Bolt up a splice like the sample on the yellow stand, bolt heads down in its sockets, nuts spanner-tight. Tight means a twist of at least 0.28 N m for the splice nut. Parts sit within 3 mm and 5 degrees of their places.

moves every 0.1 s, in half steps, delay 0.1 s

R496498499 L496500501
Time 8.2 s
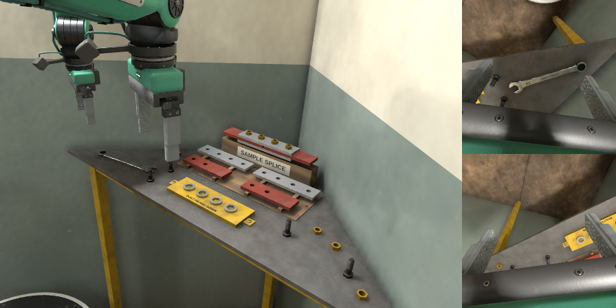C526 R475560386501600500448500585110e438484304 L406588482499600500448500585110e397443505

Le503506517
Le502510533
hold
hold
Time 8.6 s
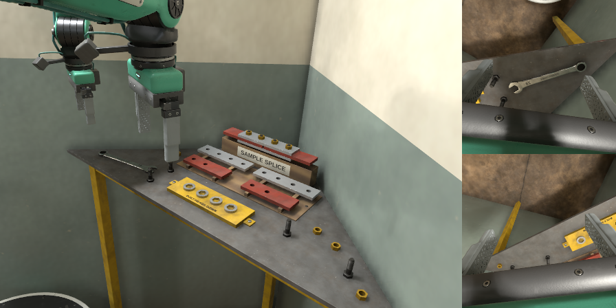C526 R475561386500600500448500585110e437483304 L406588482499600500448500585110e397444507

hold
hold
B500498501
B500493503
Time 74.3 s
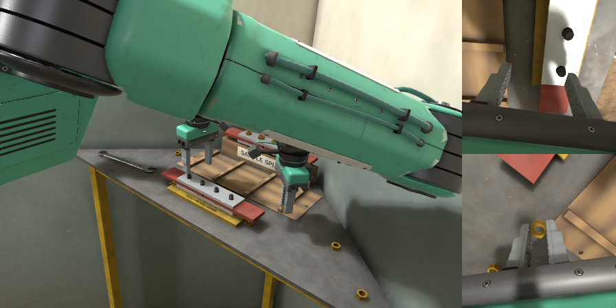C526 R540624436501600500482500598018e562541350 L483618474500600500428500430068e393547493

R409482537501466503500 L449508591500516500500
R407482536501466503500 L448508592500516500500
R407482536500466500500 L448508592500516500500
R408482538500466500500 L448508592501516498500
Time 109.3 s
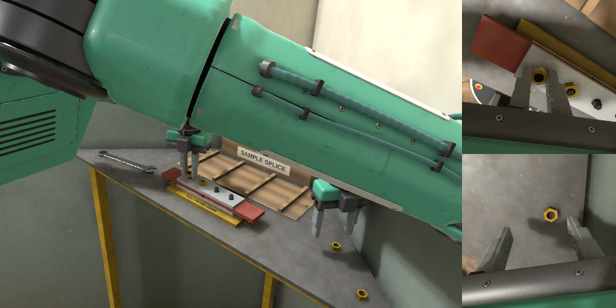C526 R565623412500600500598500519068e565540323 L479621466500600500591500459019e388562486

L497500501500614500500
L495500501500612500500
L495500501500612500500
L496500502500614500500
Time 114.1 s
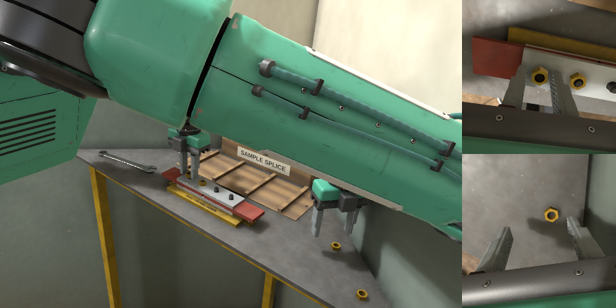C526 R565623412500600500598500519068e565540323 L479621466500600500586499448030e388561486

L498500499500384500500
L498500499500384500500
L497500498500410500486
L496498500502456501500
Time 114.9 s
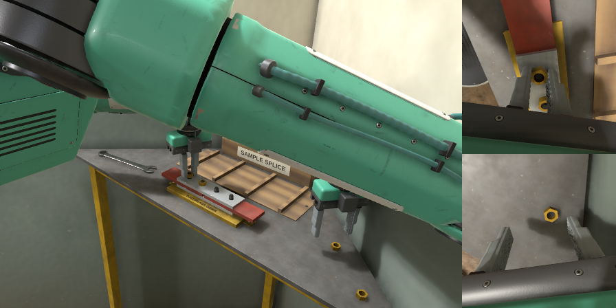C526 R565623412500600500598500519068e565540323 L479621466500600500586500551019e387571478

L497498501500602500500
L497498501500612500500
L497498501500614500500
L497498501500614500500
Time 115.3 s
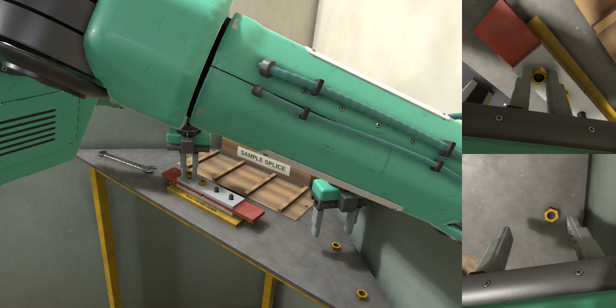C526 R565623412500600500598500519068e565540323 L479621466500600500599500488019e387564484

L497498501500612500500
L497498501500612500500
L497498501500614500500
L497498501500614500500
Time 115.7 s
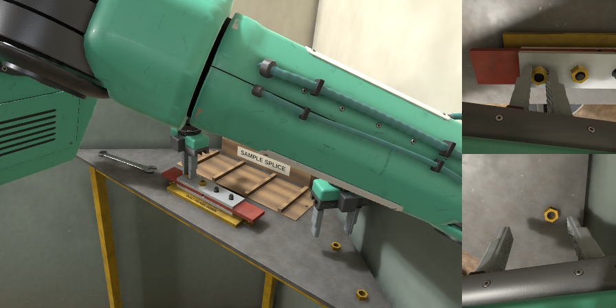C526 R565623412500600500598500519068e565540323 L479621466500600500557500418019e389557489

L497498501500614500500
L497498501500612500500
L497498501500612500500
L497498501500614500500
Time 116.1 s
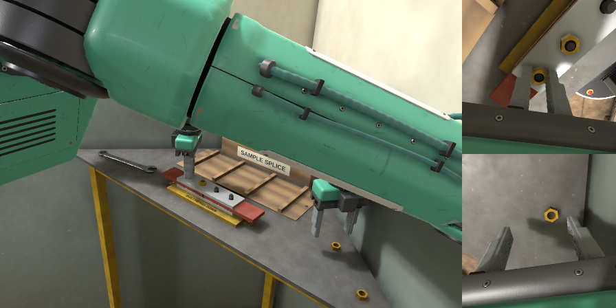C526 R565623412500600500598500519068e565540323 L479621466500600500477500403019e391550492

L497498501500614500500
L497498501500614500500
L497498501500612500500
L497498501500612500500
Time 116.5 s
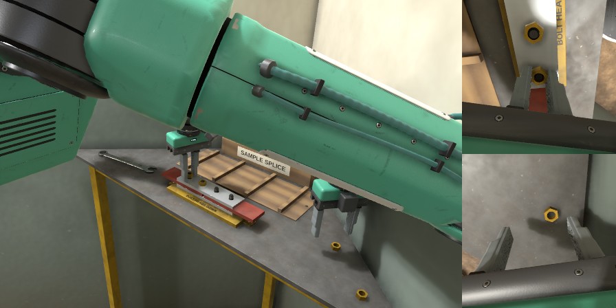C526 R565623412500600500598500519068e565540323 L479621466500600500412500453019e393543495

L497498501500614500500
L497498501500614500500
L497498501502614501500
L497498501502614501500
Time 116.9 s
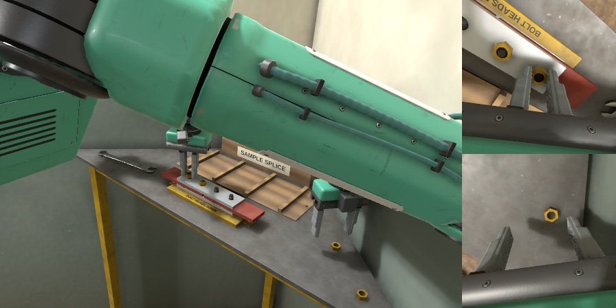C526 R565623412500600500598500519068e565540323 L479622466500600499403500524019e395538497

L497498501500612500500
L497498501500614500500e518470506
L497498501501614498500
L497498501503614499500
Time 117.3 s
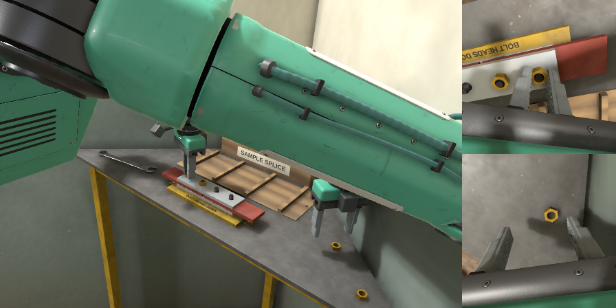C526 R565623412500600500598500519068e565540323 L479622466500600499464501593019e398532498

L497498501502586501500
L497498501502542501500
hold
hold
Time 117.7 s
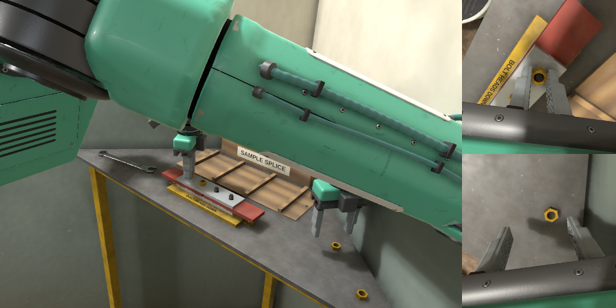C526 R565623412500600500598500519068e565540323 L479622466500600500523500597019e400528499

L497498501500500500511
hold
hold
hold
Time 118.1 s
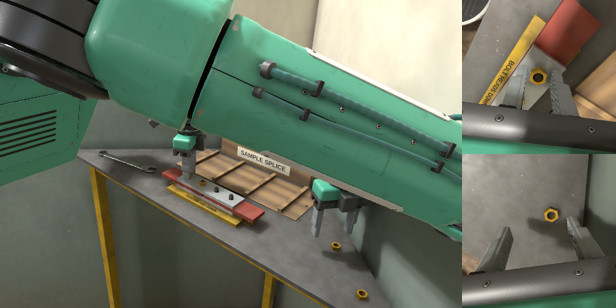C526 R565623412500600500598500519068e565540323 L479622466500600500524500597029e400528499

L499498497500492500500
L498498499500452500500
L497498498500408500500
L497498498500386500500
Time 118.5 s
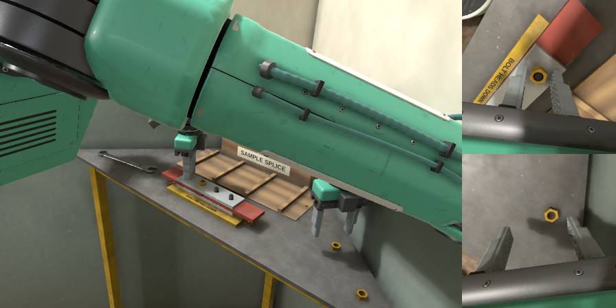C526 R565623412500600500598500519068e565540323 L479622466500600500510500600030e400529499

L498498499500382500500
L497500501502382501500
L497500501502382501500
L498498499501384498500
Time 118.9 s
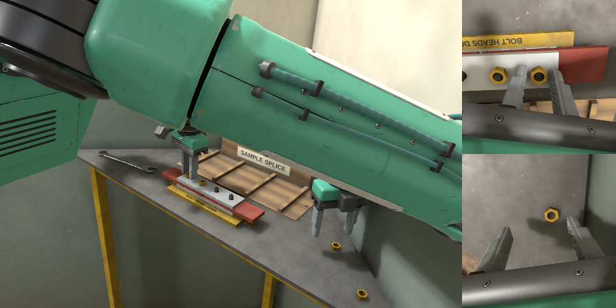C526 R565623412500600500598500519068e565540323 L479621466500600500431500572030e397534498

L497498501501384498500
L497498498500382500500
L497500498500382500500
L498498499501384498500
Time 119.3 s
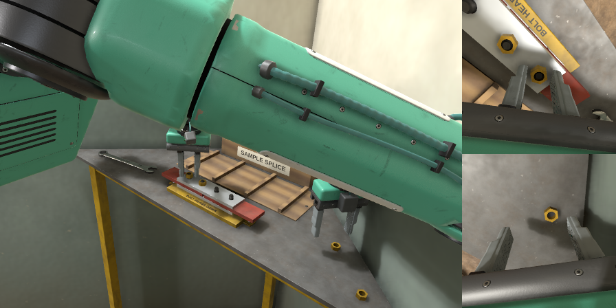C526 R565623412500600500598500519068e565540323 L479621466500600500400500504030e395540496

L498498499501382498500
L498500499500382500500
L497500501500382500500
L497498501500384500500
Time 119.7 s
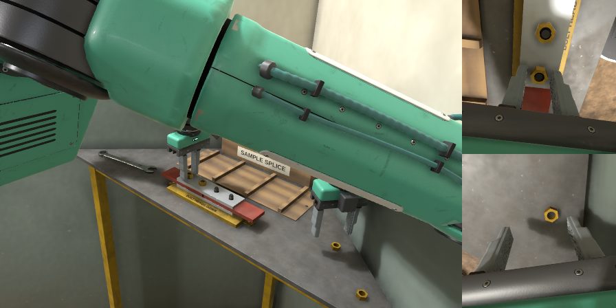C526 R565623412500600500598500519068e565540323 L479622466500600500441500419030e392547494

L497498498500382500500
L497500498502382501500
L498500499502382501500
L498498499501384498500
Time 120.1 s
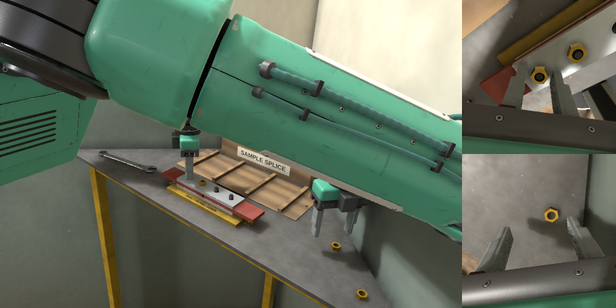C526 R565623412500600500598500519068e565540323 L479622466500600500525500403030e390554490

L498498499501384498500
L497500498500384500500
L498500499500382500500
L498498499502382501500
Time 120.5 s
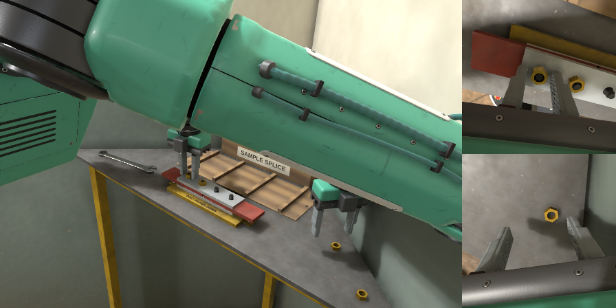C526 R565623412500600500598500519068e565540323 L479621466501600500590499456030e388562486

L498498499502392501486
L497500498500432500500
L498500499500474500500
L497498501
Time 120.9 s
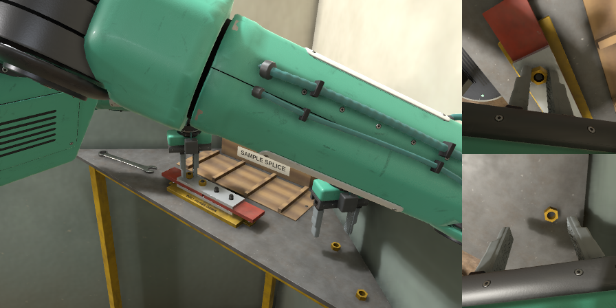C526 R565623412500600500598500519068e565540323 L479621466500600500597500524020e387569480

L497498501500508500500
L497498501500550500496
L497498501500594500500
L497498501500614500500
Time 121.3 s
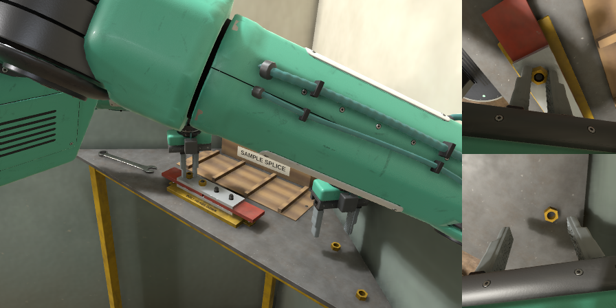C526 R565623412500600500598500519068e565540323 L479621466500600500599500514019e387567482

L497498501500616500500
L497498501500616500500
L497498501500618500500
L497498501501618498500
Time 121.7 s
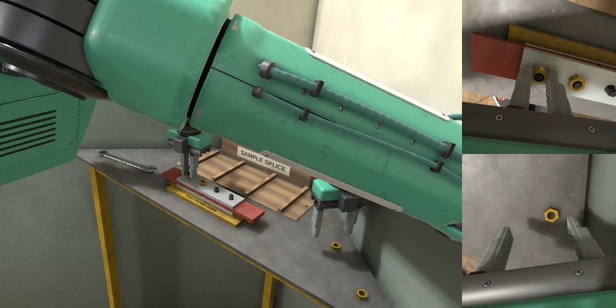C526 R565623412500600500598500519068e565540323 L479622466500600500576500435019e388559487

L497498501501618498500e513458522
L497498501500618500500
L497498501500618500500
L497498501500618500500
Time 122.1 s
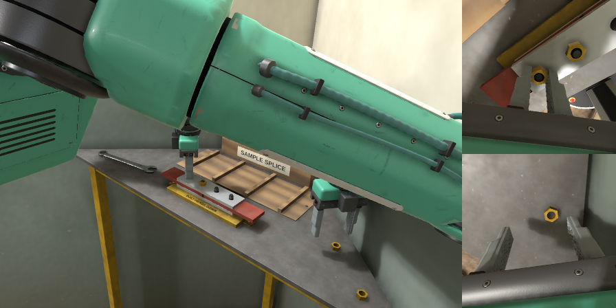C526 R565623412500600500598500519068e565540323 L479622466500600500498500400019e391551492

L497498501500618500500
L497498501500618500500
L497498501500618500500
L497498501500618500500
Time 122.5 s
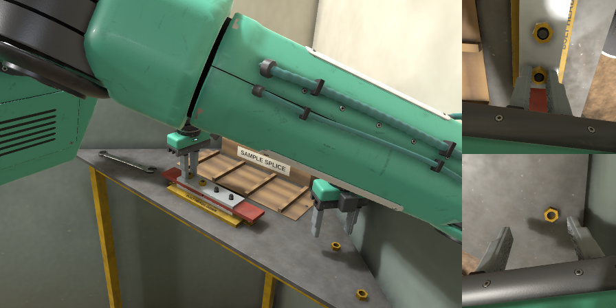C526 R565623412500600500598500519068e565540323 L479622466500600500422500438019e393544495

L497498501500618500500
L497498501500618500500
L497498501500618500500
L497498501500618500500
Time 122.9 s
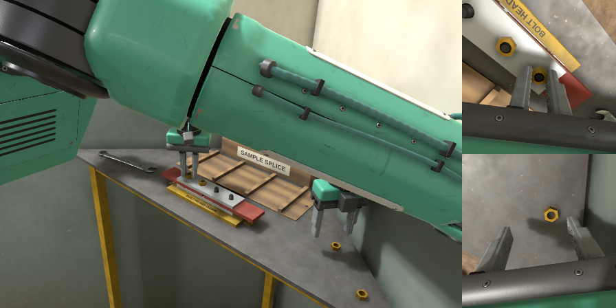C526 R565623412500600500598500519068e565540323 L479622466500600500402500520019e395538497

L497498501501618498500
L497498501501616498500
L497498501502618501500
L497498501502618501500
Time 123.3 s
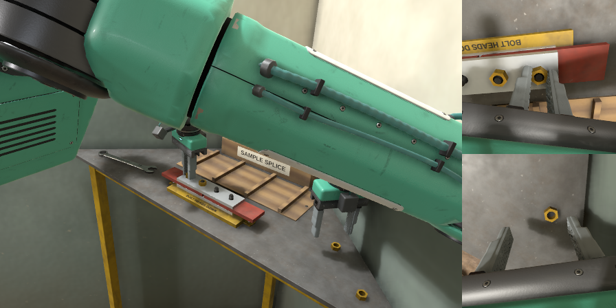C526 R565623412500600500598500519068e565540323 L479622466501600499453501588019e398533498

L497498501500610500500
L497498501500568500500
L497498501502526501500
hold
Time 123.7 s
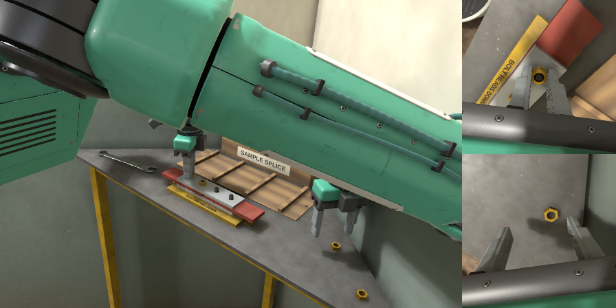C526 R565623412500600500598500519068e565540323 L479622466500600499523501597019e400528499

hold
L497498501500498500511
hold
hold
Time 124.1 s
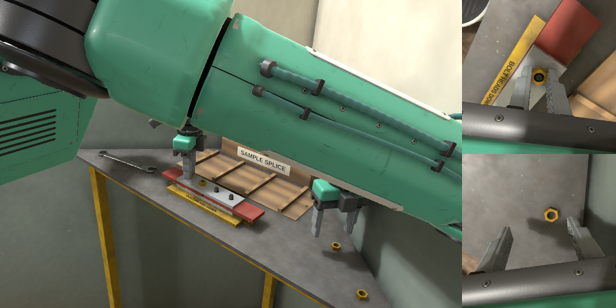C526 R565623412500600500598500519068e565540323 L479622466500600500526500597027e400528498

hold
L497498498501492498500
L497498498501452498500e501506498
L497498498500408500500
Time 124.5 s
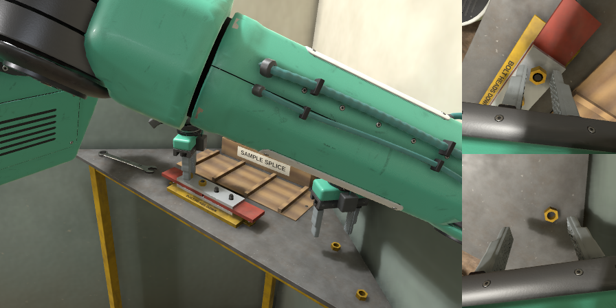C526 R565623412500600500598500519068e565540323 L479622466500600500523500597030e400528499

L498498499500388500500
L498498499500382500500
L497500501500382500500
L497500501500382500500
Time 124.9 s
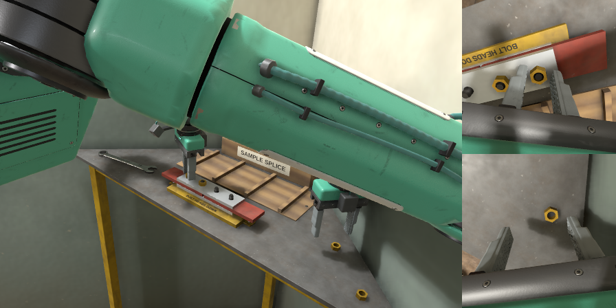C526 R565623412500600500598500519068e565540323 L479622466500600500450500586030e398532498

L498498499500382500500
L498498499501382498500
L497500498500382500500
L497500498500384500500
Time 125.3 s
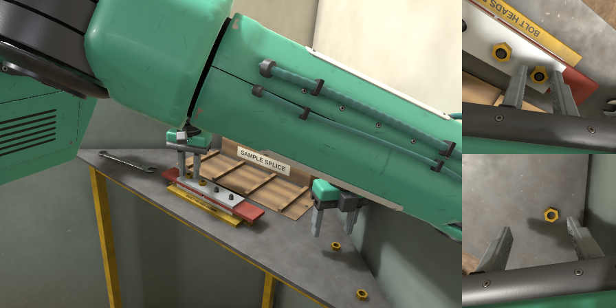C526 R565623412500600500598500519068e565540323 L479622466500600500401500516030e395538497

L498498499500382500500
L498498499501384498500
L497498501501382498500
L497498501500384500500
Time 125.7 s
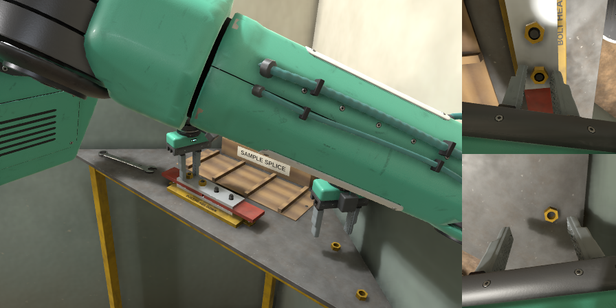C526 R565623412500600500598500519068e565540323 L479622466500600500424500435030e393545494

L498500499500384500500
L498500499502382501500
L498498499502382501500
L498498499500384500500
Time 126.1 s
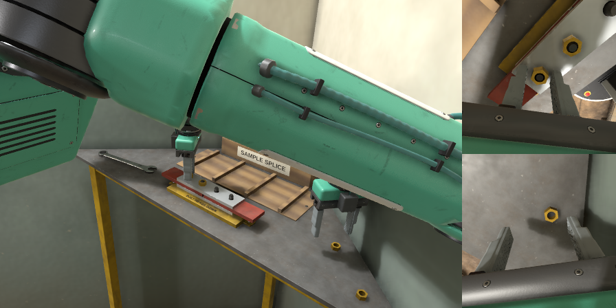C526 R565623412500600500598500519068e565540323 L479622466500600500490500400030e390552491

L497500498501382498500
L497500498500382500500
L498498499500384500500
L498498499502384501500
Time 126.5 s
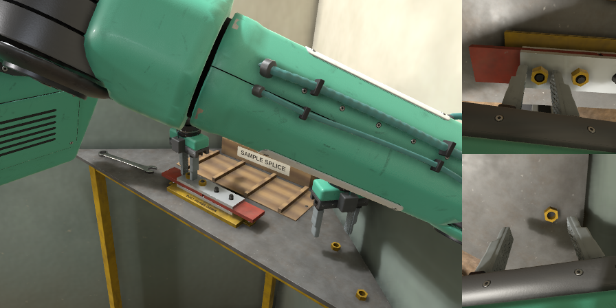C526 R565623412500600500598500519068e565540323 L479622466500600500578500437030e388559487

L498500499502384501500
L498500499500390500486
L498498499500430500500
hold
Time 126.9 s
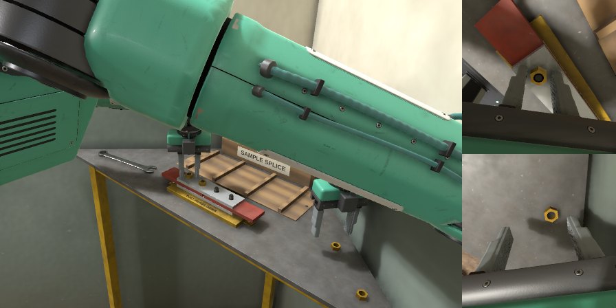C526 R565623412500600500598500519068e565540323 L479622466500600500599500517028e387567481

hold
L498498499501508498500
L497498501501548498496
L497498501500592500500
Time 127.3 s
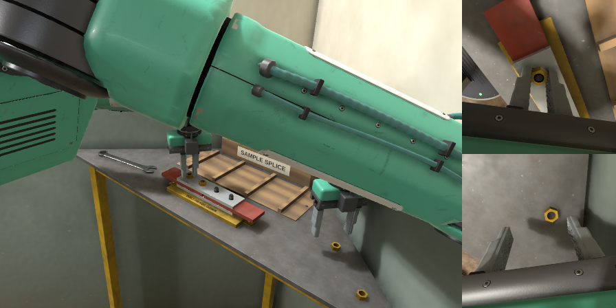C526 R565623412500600500598500519068e565540323 L479622466500600500597500526019e387568481

L497498501500614500500
L497498501500616500500
L497498501500616500500
L497498501500616500500
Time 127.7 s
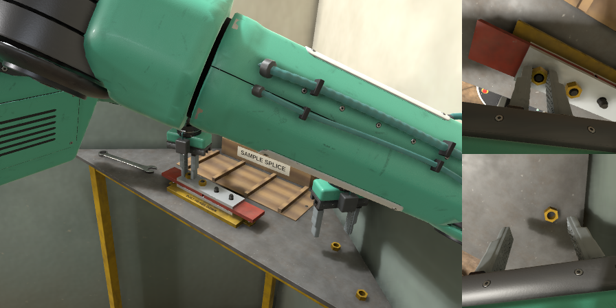C526 R565623412500600500598500519068e565540323 L479622466500600500588500452019e388561486

L496498500501618498500
L496498500501618498500
L497498501500618500500
L497498501500618500500
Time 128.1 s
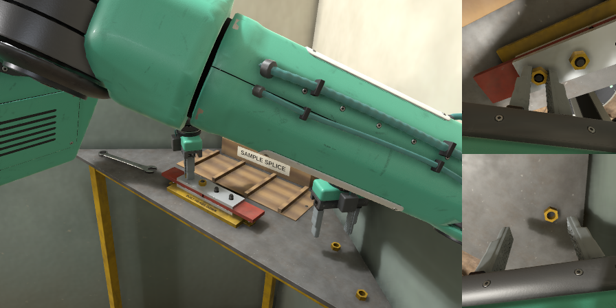C526 R565623412500600500598500519068e565540323 L479622466501600500519500402019e390553491

L497498501500616500500e516462516
L497498501500616500500
L497498501500616500500
L497498501500618500500
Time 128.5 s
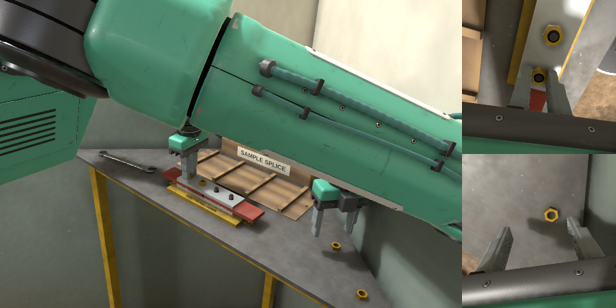C526 R565623412500600500598500519068e565540323 L479622466500600500437500422019e392546494

L497498501500618500500
L497498501500618500500
L497498501500616500500
L497498501502616501500
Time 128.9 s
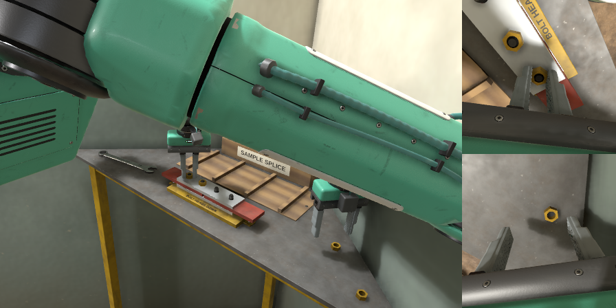C526 R565623412500600500598500519068e565540323 L479622466500600499400500498019e395539496

L497498501503618499500
L497498501500618500500
L497496501500616500500
L497496501500618500500
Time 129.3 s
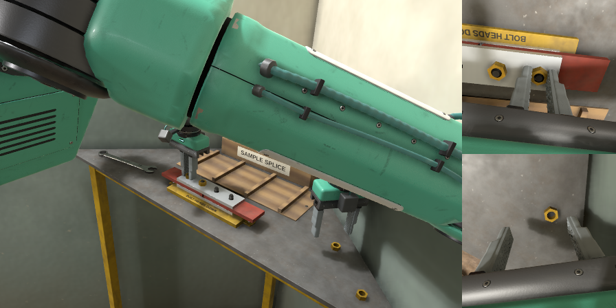C526 R565623412500600500598500519068e565540323 L479622466500600500434500575019e397534498

L497496501502618501500
L497496501502610501500
L497496501500568500500
L497496501500526500500
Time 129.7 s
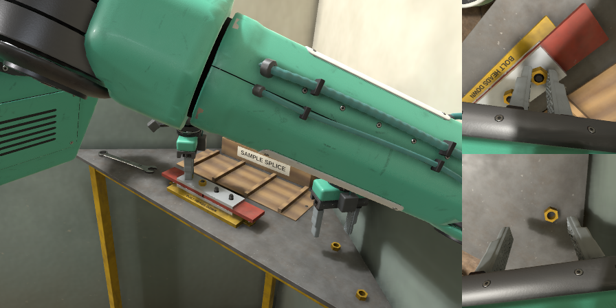C526 R565623412500600500598500519068e565540323 L479622466500600500513500599019e400529498

hold
hold
R498510499 L497496501501498498511
R498522499 L497496501501490498500
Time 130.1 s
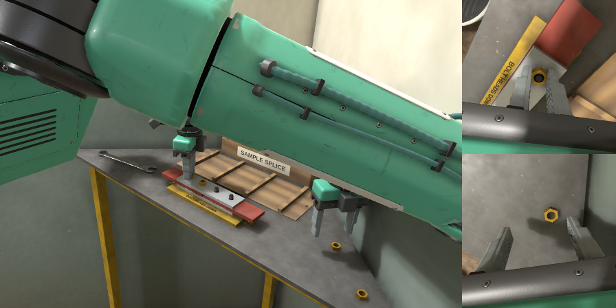C526 R565623412500600500598500519068e565540323 L479622466500600500525500597019e400528498

R496534500 L498498499500452500500
R496538500 L497500498499412502500e502512497
R498534499 L498500499500392500500
R498524499 L498498499502388501500
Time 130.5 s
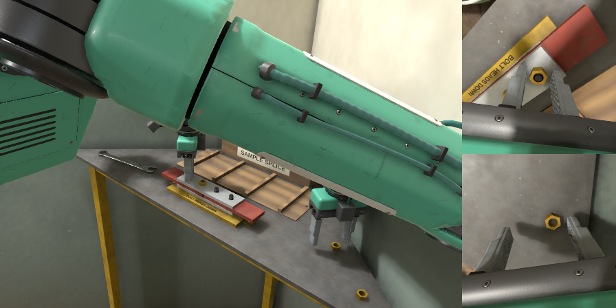C526 R565630412500600500598500519068e564543325 L479622466500600500491500600030e400529498

R498512499 L497498498500386500500
R497502501500502500460 L497498501500388500500
R497496501500502500460 L497498501500388500500
R498496499500500500460 L497500498500386500500
